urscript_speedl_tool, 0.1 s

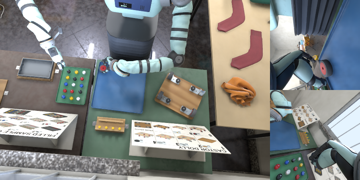R -304 853 410, 7 99 -15, 46 -17 -87, 0, tips 9 36 102, 19 38 104, 2 42 106. L -127 1021 496, -63 77 -11, 18 0 -98, 39, tips 13 -4 104, 12 -75 106, 5 -37 62. Base. Camera 1065, 6 94 32, 100 -6 0

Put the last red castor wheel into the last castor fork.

speedl(in_tool([0.000, 0.000, 0.000, 0.00, 0.00, 0.00]), a=5) # right
rq_move(255) # right
set_thumb([0.000, 0.000, 0.000]) # right
set_index([0.000, 0.000, 0.000]) # right
set_middle([0.000, 0.000, 0.000]) # right
speedl(in_tool([0.038, 0.002, 0.046, 0.00, 0.00, 0.00]), a=5) # left
rq_move(129) # left
set_thumb([0.000, 0.000, 0.000]) # left
set_index([0.000, 0.000, 0.000]) # left
set_middle([0.000, 0.000, 0.000]) # left
set_base([0.000, 0.000, 0.00])
